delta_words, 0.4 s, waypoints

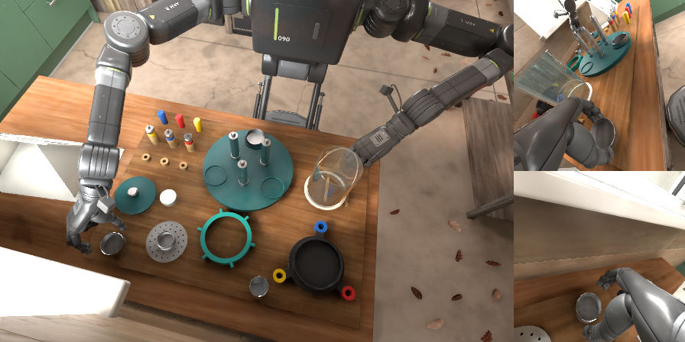R -372 694 162, 16 96 -24, -83 0 -55, 75, tips 15 2 124, 24 92 126, 6 92 125, -10 40 66, -21 39 60. L 314 724 409, 0 100 0, 90 0 44, 52, tips 15 -12 124, 24 -79 125, 6 -78 125, -10 -40 62, -21 -40 56. Base. Camera 755, 1 89 45, 100 -1 0

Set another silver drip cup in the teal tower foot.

R right 0 open 1i500500500m500499500l500500500 L up 33 ccw 1 close 15t501487499i499506499m500506498r500499496l500500497
